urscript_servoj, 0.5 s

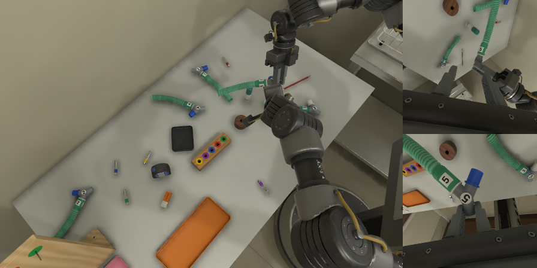R joints 119 32 -119 81 -68 52 -6, 555 -229 250, -21 41 -89, -53 -81 -25, 19. L joints 121 9 -109 89 -30 25 -136, 557 -102 324, 9 -65 -75, 52 -62 59, 48. Torso joints 644. Base. Camera 587 401 1076, 16 -38 -91, -93 -37 -1
servoj([2.0829, 0.5504, -2.0837, 1.4147, -1.1875, 0.9096, -0.1040]) # right
rq_move(211) # right
servoj([2.1140, 0.1603, -1.9078, 1.5470, -0.5320, 0.4442, -2.3726]) # left
rq_move(143) # left
set_torso([0.644])
set_base([0.000, 0.000, 0.0000])

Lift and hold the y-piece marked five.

servoj([2.0239, 0.6737, -1.8590, 1.5671, -1.0070, 1.0050, -0.2335]) # right
rq_move(255) # right
servoj([2.1141, 0.1575, -1.9118, 1.5247, -0.5327, 0.4622, -2.3830]) # left
